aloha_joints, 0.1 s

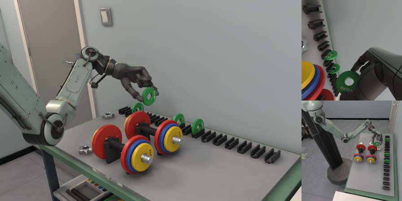R joints -60 23 99 -57 -91 -13, 531 369 202, 47 -65 -59, 81 59 0, 41, tips 21 15 149, 21 96 150, 8 54 75, -13 52 67. Torso joints 668. Base. Camera 387 -696 554, 13 93 -33, 98 -17 -8
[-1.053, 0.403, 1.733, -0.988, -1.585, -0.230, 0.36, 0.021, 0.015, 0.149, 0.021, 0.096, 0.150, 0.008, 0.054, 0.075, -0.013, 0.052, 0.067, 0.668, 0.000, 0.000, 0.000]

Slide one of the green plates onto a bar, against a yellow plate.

[-1.159, 0.412, 1.715, -1.043, -1.663, -0.175, 0.22, 0.024, 0.058, 0.139, 0.025, 0.053, 0.138, 0.008, 0.054, 0.075, -0.013, 0.052, 0.067, 0.668, 0.000, 0.000, 0.000]
